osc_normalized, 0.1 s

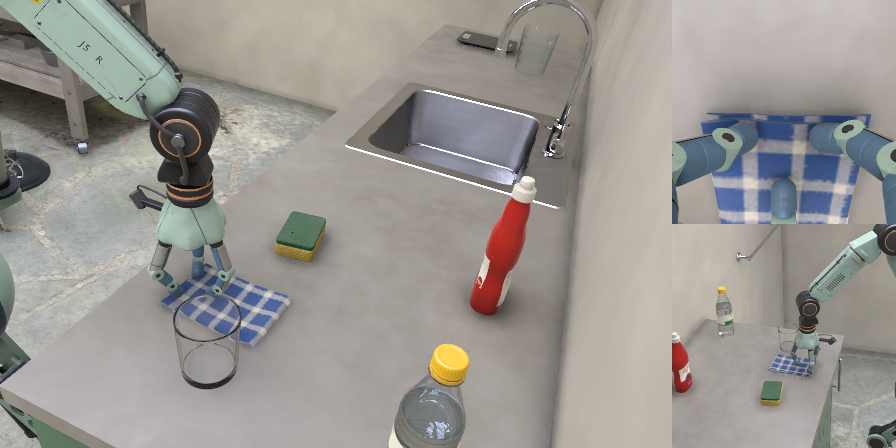R 377 151 928, 0 0 -100, 50 86 0, 39, tips 0 -28 147, 23 14 147, -25 14 147. Camera 759 -344 1469, -28 78 -56, 91 40 11

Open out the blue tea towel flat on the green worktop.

[0.000, 0.000, 0.000, 0.000, 0.000, 0.000, 0.41, 0.000, 0.000, 0.000, 0.000, 0.000, 0.000, 0.000, 0.000, 0.000]
